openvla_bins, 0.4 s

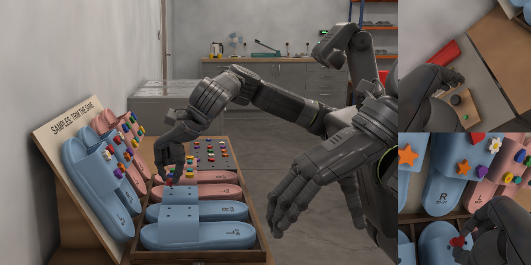R -68 105 917, 0 97 24, -78 -15 60, 7, tips 15 32 124, 15 63 125, 7 45 63, -10 43 57, -22 42 52. L 162 122 537, 0 97 24, 100 -1 2, 96, tips 15 12 123, 21 -106 124, 4 -106 125, -13 -107 122, -28 -104 102. Base. Camera 432, 0 -97 -24

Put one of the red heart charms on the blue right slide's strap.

129 134 129 128 133 129 0 128 128 128 128 128 128 128 128 128 128 128 128 128 128 128 128 128 128 128 128 128 255 128 128 128 128 128 128 128 128 128 128 128 128 128 128 128 128 128 128
